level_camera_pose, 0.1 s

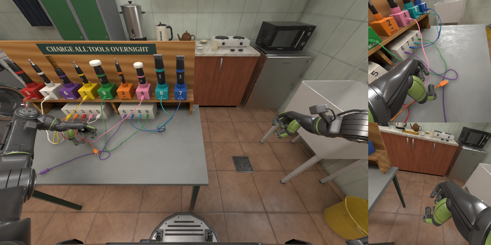R 373 390 337, -43 89 16, 27 -4 96, 16, tips 17 25 107, 17 69 108, 7 43 74, -10 40 66, -21 39 59. L -467 499 354, 32 91 -28, -73 4 -68, 16, tips 17 -25 106, 17 -69 108, 6 -43 74, -10 -41 65, -21 -39 59. Base. Head 0 46. Camera 557, 0 72 70, 100 0 0
R593598334457589516527496596016t500500500i500500500m500500500r500500500l500500500 L383625338532591472427504432016t500500500i500500500m500500500r500500500l500500500 B500500500 E500500

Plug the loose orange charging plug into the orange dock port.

Rt499500500 L384626338532590472428504431016i500501500l501500500 E499500
